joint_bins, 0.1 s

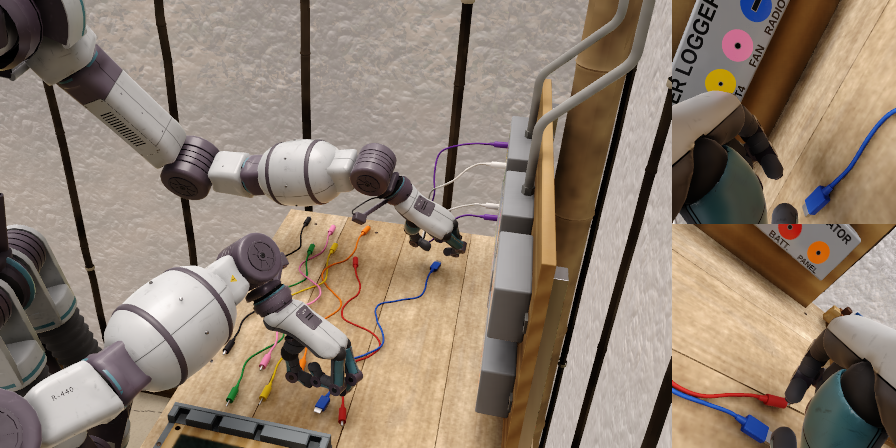R joints 34 44 -54 117 6 -94 76, 565 -231 44, 0 -15 -99, 91 -41 6, 14, tips 24 34 133, 26 82 135, 9 55 93. L joints 35 17 -25 85 7 -61 -11, 809 195 45, 25 37 -90, -88 47 -6, 14, tips 25 -34 134, 26 -83 135, 8 -54 93. Torso joints 569. Base. Camera 602 -1046 872, -1 85 -52, 100 2 0

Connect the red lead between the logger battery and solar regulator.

127 127 128 128 125 126 132 30 128 128 128 128 128 128 128 128 128 128 128 128 127 128 129 128 32 128 128 128 128 128 128 128 128 128 128 128 128 128
